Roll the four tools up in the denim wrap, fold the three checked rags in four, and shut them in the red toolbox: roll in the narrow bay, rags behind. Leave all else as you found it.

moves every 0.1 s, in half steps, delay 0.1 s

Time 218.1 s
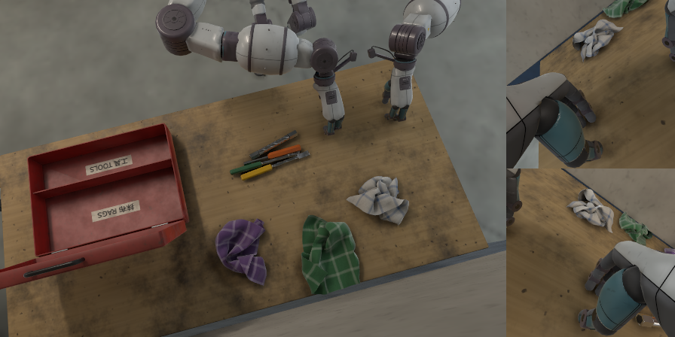C573 R558799390500600503520503402036t521530653i530586654m506586654e438740436 L610799398500600503480497598035t521470653i530415654m506414655e670763515

L500504500
Ri500501501
hold
hold
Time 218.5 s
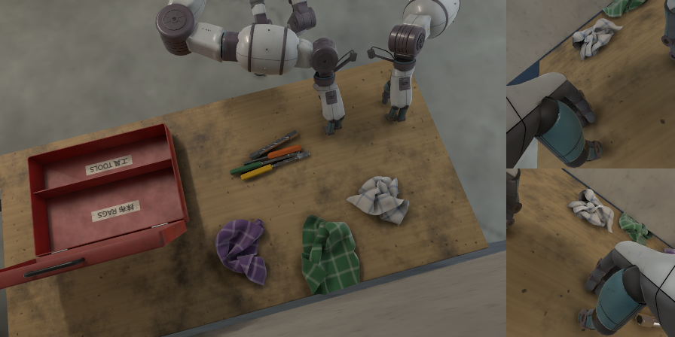C573 R559799390500600503520503402035t521530653i530586655m506586654e438740436 L610800398500600503480497598035t521470653i530415654m506414655e670763516

hold
hold
L500502500
L500504500
Ri499501500 L500506500
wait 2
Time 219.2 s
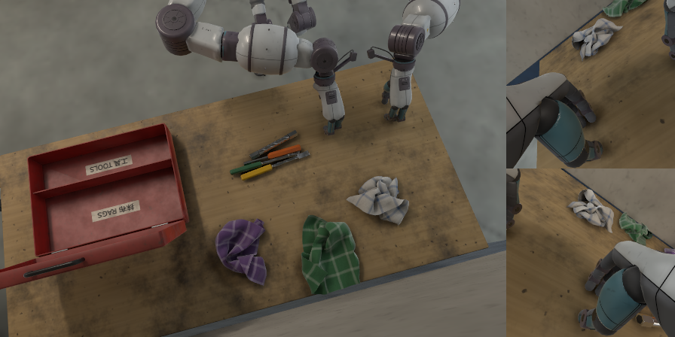C573 R559799390500600503520503402036t521530653i529586655m506586654e438740436 L610800398500600503480497598035t521470653i530415654m506414655e670763516

hold
R500496500i500501500 L500500500t500501500i500498501m500499500
R499486502 L501492503t500505500i500494501m500495500
R499466502i501500500 L498478506t500508501i500489501m500492500
R498448503 L498464511t500511500i500488500m500490500
R498430506 L495452514t500511500i500489499m500489500
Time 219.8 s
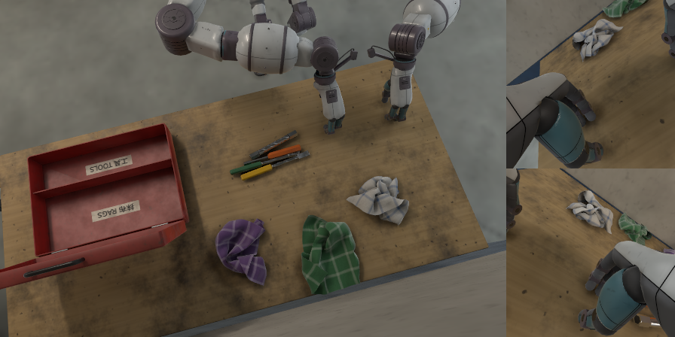C573 R558797390500600503520503402036t521530653i529587655m506586654e438738436 L610798399500600503480497598044t521474653i530409655m506410655e670762516

R499422509i500499500 L496448517t500512500i500491500m500489500
R496422509 L495450518502500501500t500512500i500490500m500489500e507474500
R492424509 L495454521t500512500i500490500m500489500e507472500
R483426510500498500500 L495462528506498502500t500509500i500491500m500491500
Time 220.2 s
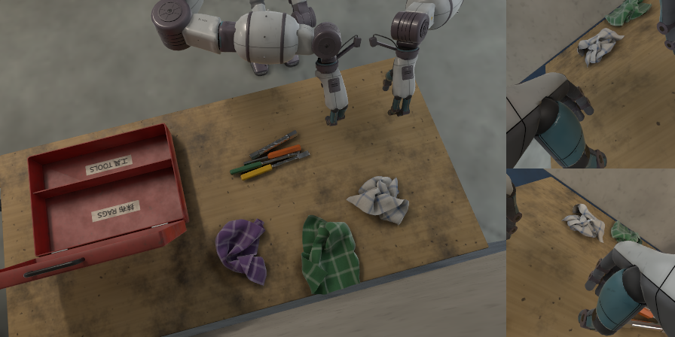C573 R558782391500600503520503402035t521530653i530586655m506586654e438732436 L609788402500600503480497598072t521488653i530396655m506396655e672758516

R476426513 L492472536508498503500
R470428518500498500500 L492480543511496502500
R468430519500496500500e468464514 L491486548511496502500
R466432518500496500500 L492490550511496502500m500499500
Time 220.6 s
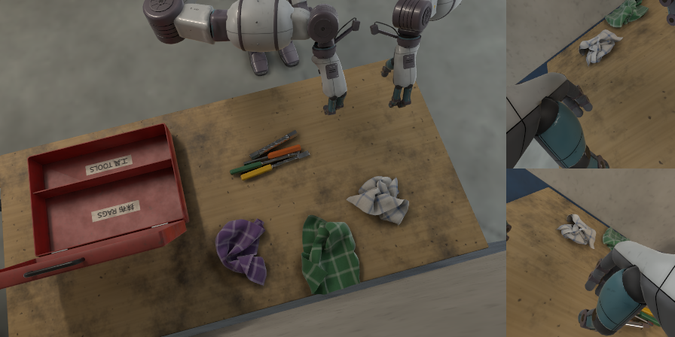C573 R553767394500600502521502402035t521530653i530586655m506586654e433725438 L607782409498600508479492597089t521497653i530387655m506387655e673755517

R465430519500496500500 L492490550512496504500
R465432519500496500500 L491492552513496502500
R465432519500496500500 L492490550513498502500
R465432519 L492490550512496504500
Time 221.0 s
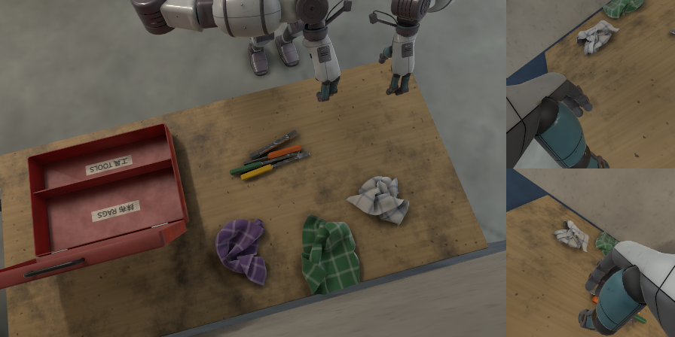C573 R546753398500600502524502403035t521530653i530586655m506586654e426719441 L605780420496599515476484596090t521497653i530387655m506387655e675754520

R466432518500498500500 L492488550512496504500e509488511
R466432518500496500500 L492490550512496504500e509486511
R463432518499496502500 L492490550512498504500
R465432519499496502500 L492490550512496504500
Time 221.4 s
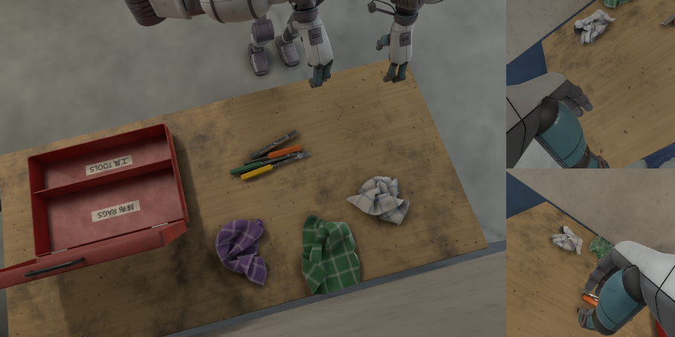C573 R539739402500600501526501403035t521530653i530586655m506586654e420714445 L604777431493597522474477594090t521497653i530387655m506387655e677752522

R465432519500496500500e474470521 L490490549513496502500
R469438517 L492490543511496502500
R473446515500498500500 L493492539509498501500
R482462509 L495494528508498503500
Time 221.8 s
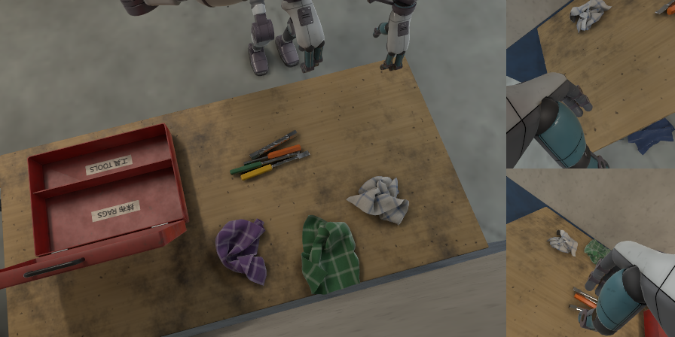C573 R532725406500600500529500404035t521530653i530586655m506586654e415708449 L602775441491595529472469591090t521497653i530387655m506387655e678751525

R488478504500498500500 L499498516
R494492501 L500500507
hold
hold
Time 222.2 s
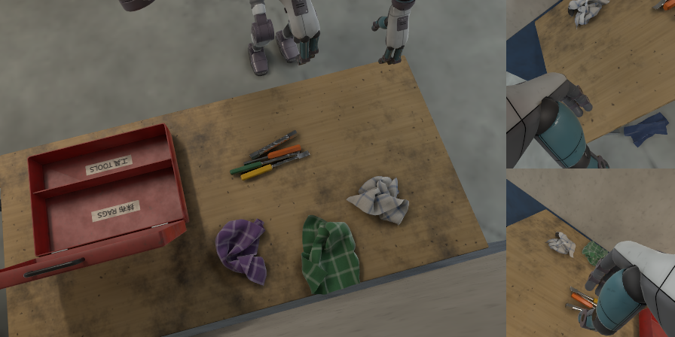C573 R529720407500600500530500405035t521530653i530586655m506586654e413707450 L601775445489594532472466590090t521497653i530387655m506387655e679751526

hold
B496500500
B486500500
L499498502 B470500500
B455500500
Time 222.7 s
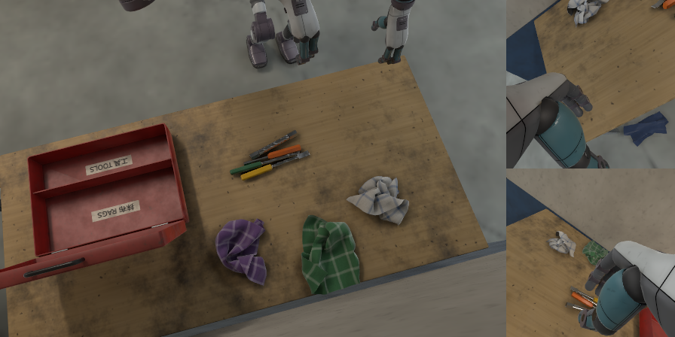C573 R529720408500600501530501405035t521530653i530586655m506586654e413707452 L601775446489594533472465590090t521497653i530387655m506387655e678751528

B444500499
B439500499
B439500499
B445500500
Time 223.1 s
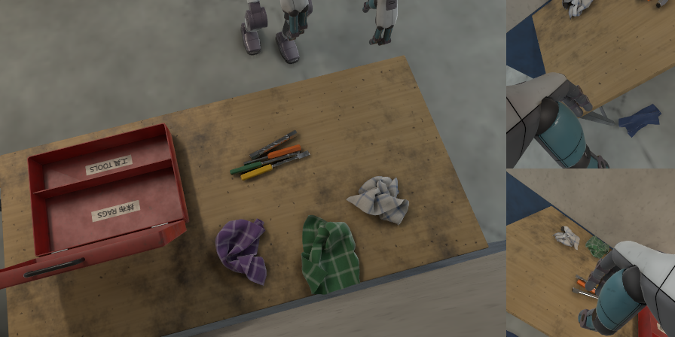C573 R522719429500600500530500405035t521530653i530586655m506586654e407706472 L594774467489594532472466590090t521497653i530387655m506387655e672751547

B456500500
B471500500
B487500500
L503506492503500499500
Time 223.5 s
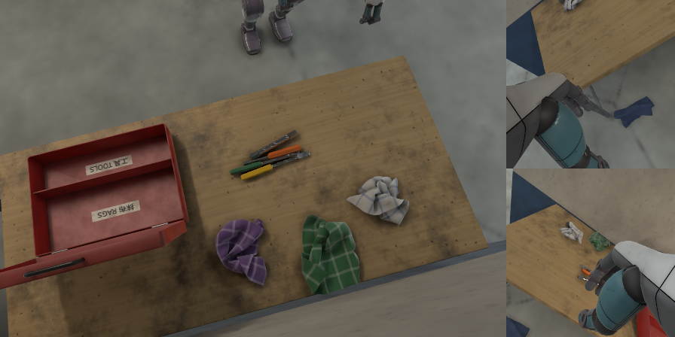C573 R516719448500600500530500404035t521530653i530586655m506586654e401707491 L588774486489594532472466590090t521497653i530387655m506387655e667751566

hold
hold
R499496504 L499498502
hold
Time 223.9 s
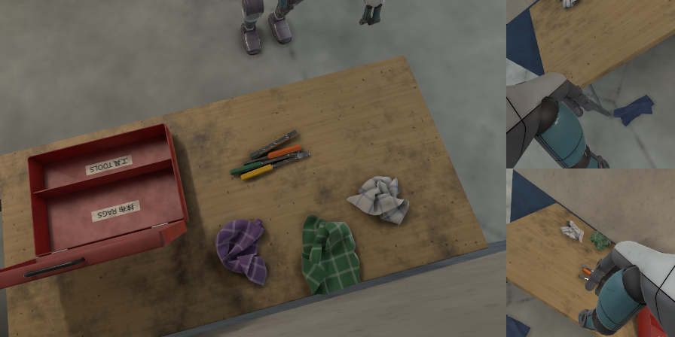C573 R516720447500600501530501404035t521530653i530586655m506586654e401707491 L588775485489594533472465589090t521497653i530387655m506387655e666751566

hold
hold
hold
hold
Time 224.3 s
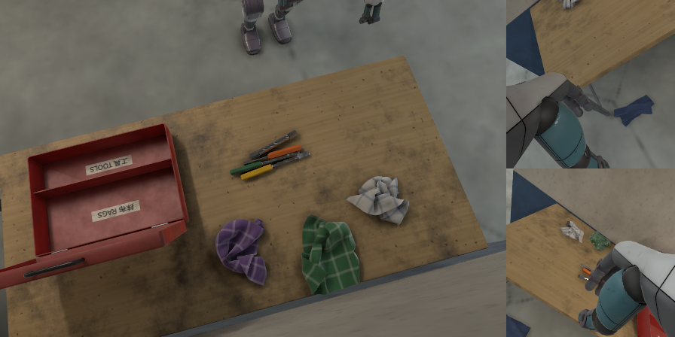C573 R516719448500600500530500404035t521530653i530586655m506586654e401706491 L588775486490594533472465590090t521497653i530387655m506387655e666751566

hold
R500502500 L500502500
R501510498e505520493 L500510500e498520496
R501520498e506538487 L500520500e493542493
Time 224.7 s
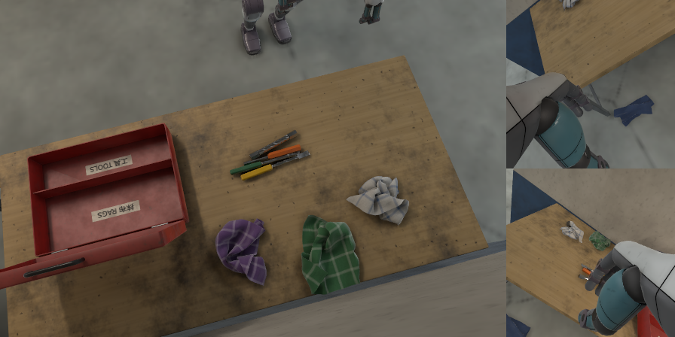C573 R516719448500600500530500404035t521530653i530586655m506586654e401707491 L588775486490594533472465590090t521497653i530387655m506387655e666751566

R501532498e509552484 L500530500e492558490
R499538497e509558484 L499538497e494564488
R499550497502500501500e510568482 L500548500e495572487
R501554498e508570481 L499554497e495576487
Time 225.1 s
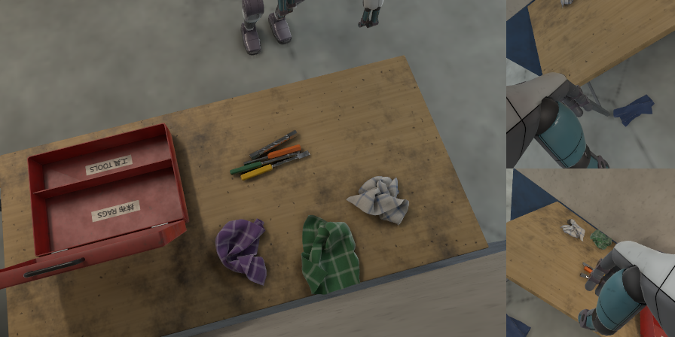C573 R516725447500600500530500405035t521530653i530586655m506586654e402716488 L588780486489594533472465590090t521497653i530387655m506387655e665761564

R501558498e507570483 L501558498502500501500e495576489
R500556500e506568485 L500556500e497572491
R500548500e506562485 L500550500e498564489
R500544500e506558485 L500544500e497560486
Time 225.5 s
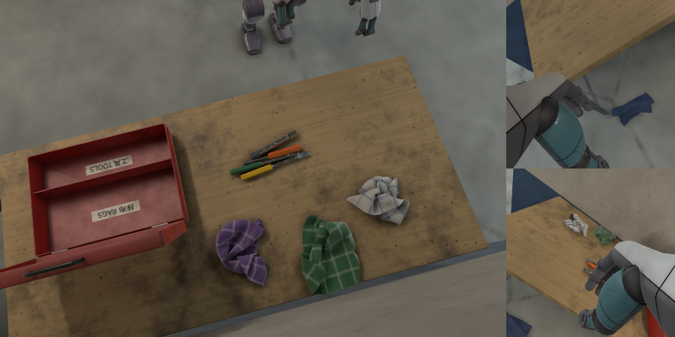C573 R516737447500600501530501405035t521530653i530586655m506586654e403731485 L588792485489593534472464589090t521497653i530387655m506387655e665777562

R501542498e507554486 L500540500e499558484
R501544498e506556485 L500544500e499560484
R500546500e507558483 L499546497e499562484
R500548500e507560483 L500548500e499564484
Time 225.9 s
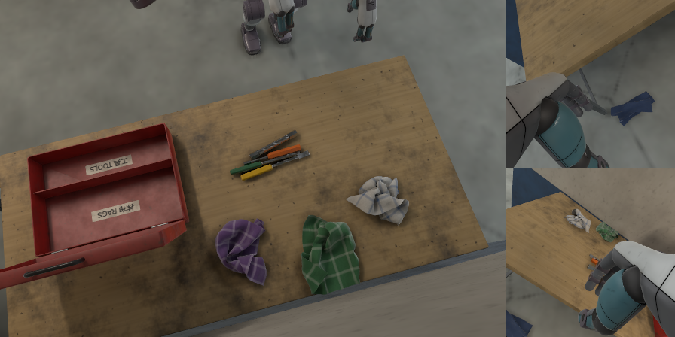C573 R517746447500600501530501405035t521530653i530586655m506586654e405742482 L588801485489594534472465589090t521497653i530387655m506387655e665789560

R500548500e507560483 L500546500e499564484
R500544500e507558483 L500546500e499562484
R500544500e507556483 L501544498e500558486
R500542500e509552484 L500542500e503552485
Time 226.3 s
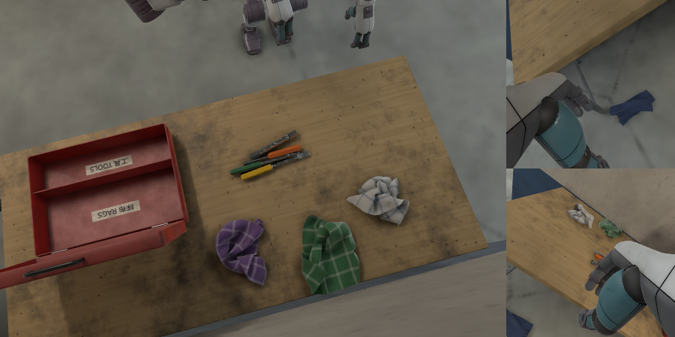C573 R516756447500600501530501405035t521530653i530586655m506586654e406755478 L588811485489594534472465589090t521497653i530387655m506387655e665803557

R500544500e507554483 L500542500e505550486
R500542500e509554484 L500542500e506546487
R500540500e509552484 L500542500e508542488
R502542501e509554484 L500544500e508542491
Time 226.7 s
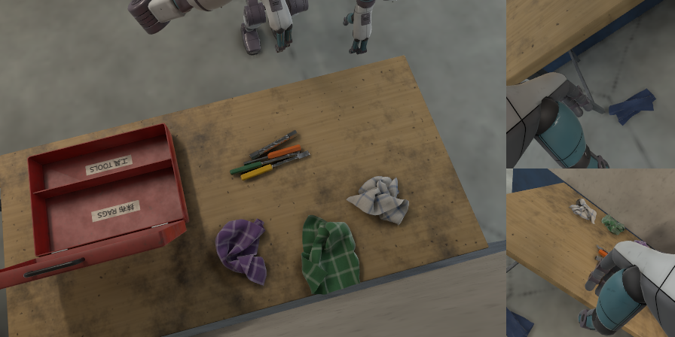C573 R516765447500600501530501405035t521530653i530586655m506586654e407766475 L588820485489594534472465589090t521497653i530387655m506387655e665813554

R501538503e507550486 L502540501e507538490
R499538502e507548486 L500538500e507538490
R499540502e505548486 L499538502e507538490
R499544502e505550486 L499542502e506542492
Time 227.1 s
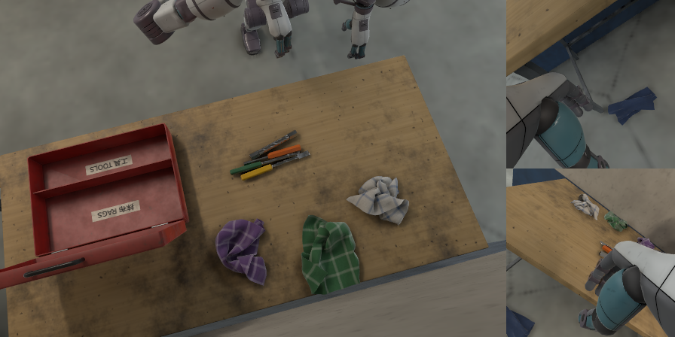C573 R516773447500600501530500405035t521530653i530586655m506586654e408777472 L588828485489594534472465589090t521497653i530387655m506387655e667821552

R501542503e506550487 L500542500498500499500e505542493
R501538503e506546487 L500538500e503540495
R502530501e507540490 L499530502e502534494
R499522502e506530492 L501522503e502526494
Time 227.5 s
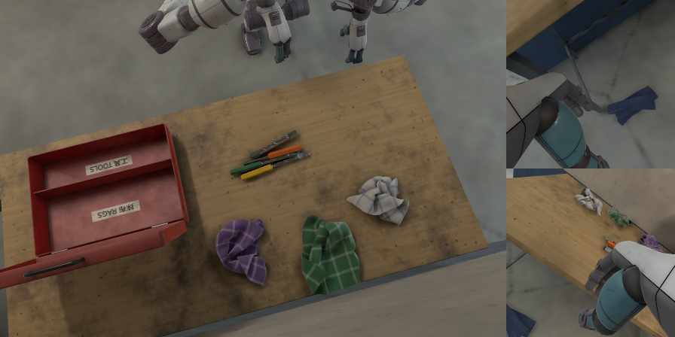C573 R516781448500600501530501405035t521530653i530586655m506586654e409787470 L588836485490594533472466590090t521497653i530387655m506387655e668830551

R499514502e503520495 L499514502e499514494
Re502510497 L500506500e500506500
hold
hold
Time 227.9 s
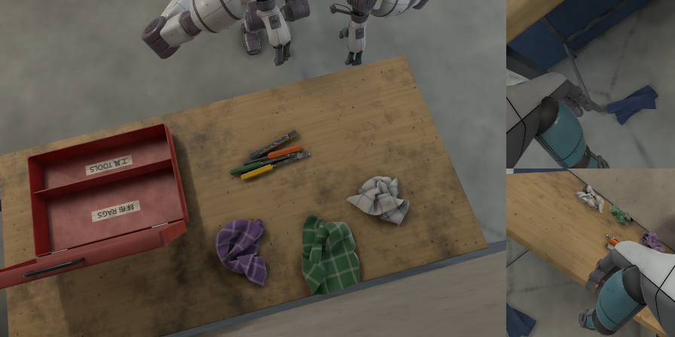C573 R516784448500600501530501405035t521530653i530586655m506586654e410791468 L588839486490594533472466590090t521497653i530387655m506387655e668833550

hold
hold
R499510502t500498500i500503500m500502500e489500505
R498524506e482502509
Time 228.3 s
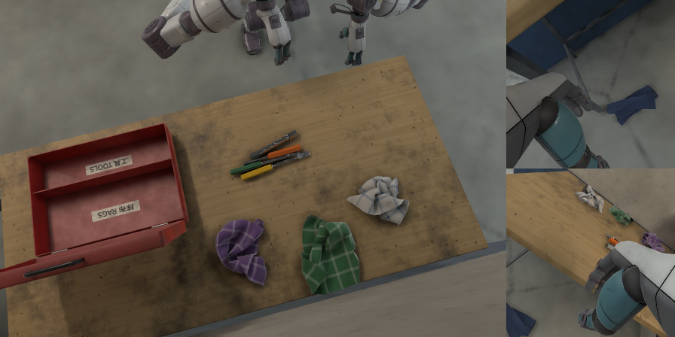C573 R516784448500600501530501405035t521530653i530586655m506586654e410791468 L588839486490594533472466590090t521497653i530387655m506387655e668833550

R498544511498498499500t500498500i500502500e476514513
R497564515e470528516
R494582520500496500500
R491592523500496500500
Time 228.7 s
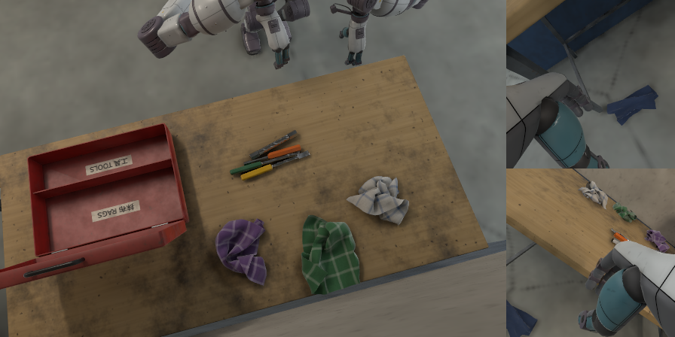C573 R516795450500600500531500405040t521528653i530588655m506588654e406794471 L588839486489594533472466590090t521497653i530387655m506387655e668833550

R491596523500496500500
R493596524500496500500
R493596524500494500500
R493596524
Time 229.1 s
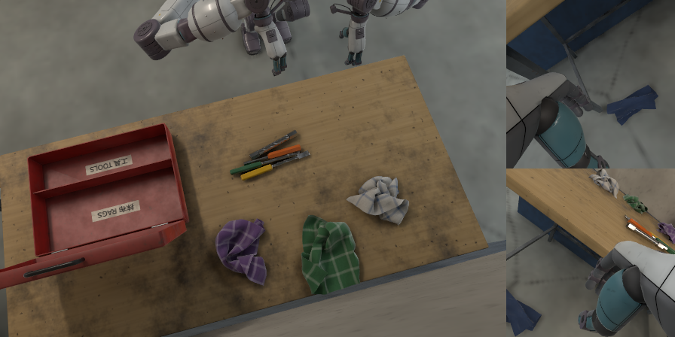C573 R514814455500600500534500406040t521528653i530588655m506588654e399803475 L588839486489594533472466590090t521497653i530387655m506387655e668833551

R491596523500496500500
R494598523500496500500
R495598521498492499500e464536534
R496598519497490498500
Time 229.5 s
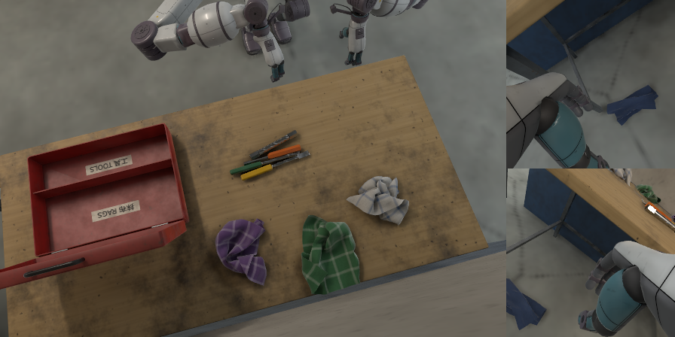C573 R513836460500600499538499407040t521528653i530588655m506588654e390814483 L588840486489594533472466590090t521497653i530387655m506387655e668833551

R497596515495488497500
R501598513493486495500
R503600509492482494500
R503600509490480493500
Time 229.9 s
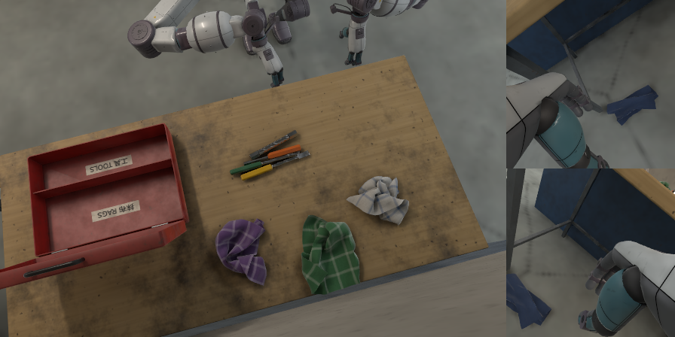C573 R513856463503600495547494412040t521528653i530588655m506588654e383822491 L588840486489594533472466590090t521497653i530387655m506387655e668833551

R503600507488480492500
R503600507488480492500e465524547
R503600507491480492500e470522543
R503600507491480492500e474524541
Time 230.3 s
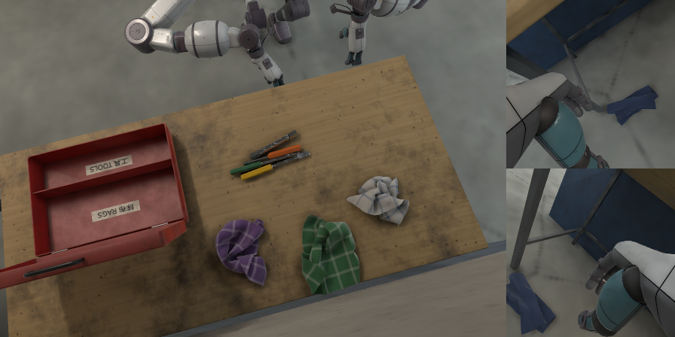C573 R514874464508599489557487419040t521528653i530588655m506588654e378827498 L588839486489594533472466590090t521497653i530387655m506387655e668833551

R503602507490480493500e479528537
R504596505490480493500e486526531
R504574505492486494500e488518521
R501548503495490494500e493512517
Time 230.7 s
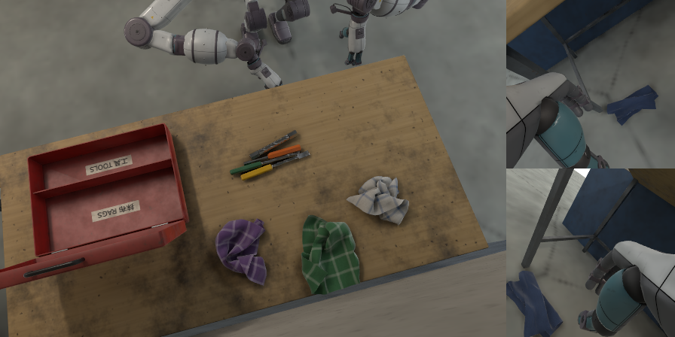C573 R515893465515598485567479429040t521528653i530588655m506588654e374833505 L588839486490594533472466590090t521497653i530387655m506387655e668833550

R502532501496494495500
R502530501497494498500e496528519
R502532501497494498500e501548530
R502530501498494499500e497554537
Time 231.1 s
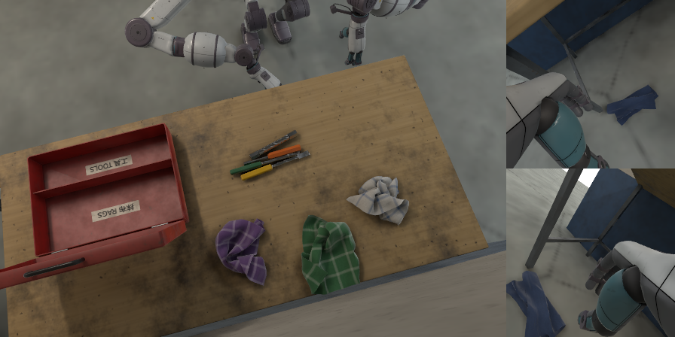C573 R516900466518597483570475433040t521528653i530588655m506588654e373836508 L588840486489594533472466590090t521497653i530387655m506387655e668833550

R500524500498496499500e499546533
R500512500e499526519
R500504500
hold
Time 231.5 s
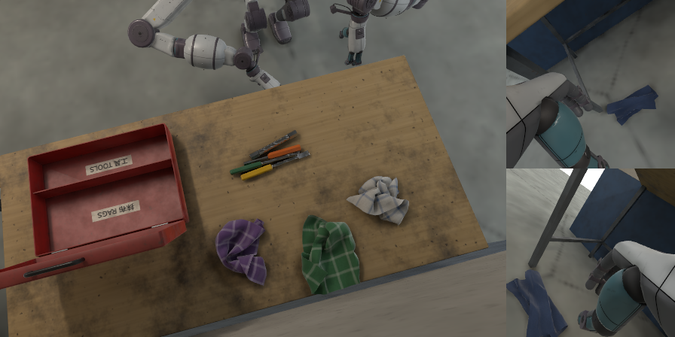C573 R516904466519597482571474434040t521528653i530588655m506588654e373845514 L588840486490594533472466590090t521497653i530387655m506387655e668833550

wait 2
R502500504501500498500
R505502506505502496500
R509504511510502492500
R516504516516504487500
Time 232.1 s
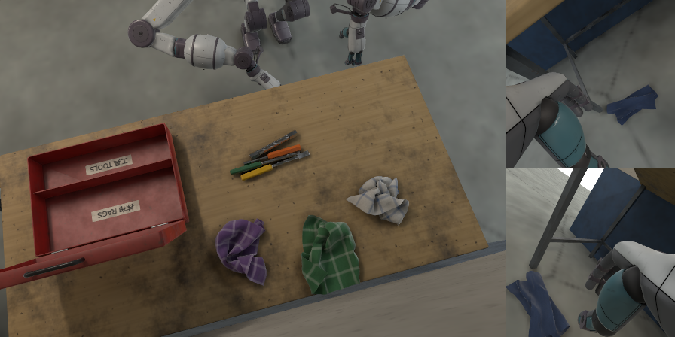C573 R516905467520597484570474433040t521528653i530588655m506588654e373845514 L588840486490594533472466590090t521497653i530387655m506387655e668833550

R520502521521506483500
R523502526527510482500e502502497
R527502531532510478500e503500495
R532500534539512476500e505506496
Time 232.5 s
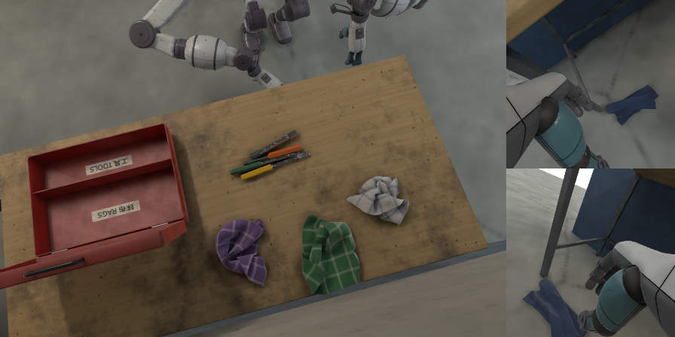C573 R521905472531595499564478426040t521528653i530588655m506588654e374846514 L588839486490594533472466590090t521497653i530387655m506387655e668833550

R534496538544514472500e506508499
R538492541550518469500e506508499
R540486540556520468500e504508498
R542480538561522464500e507508497
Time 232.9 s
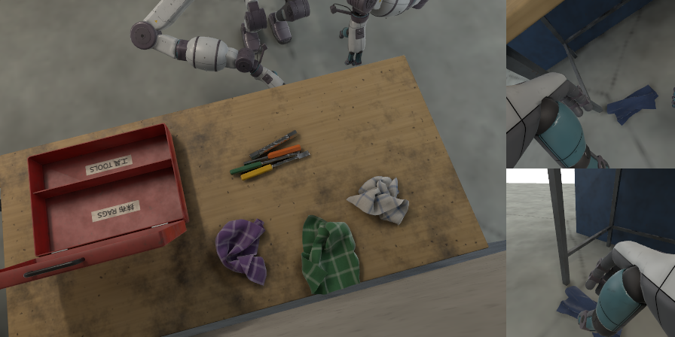C573 R529904481550583524552493415040t521528653i530588655m506588654e375848514 L588839486490594533472466590090t521497653i530387655m506387655e668833550

R542474534567524463500e507510497
R541470528571526464500e508512498
R540464523577528463500e508512498
R537460516581532464500e508512498
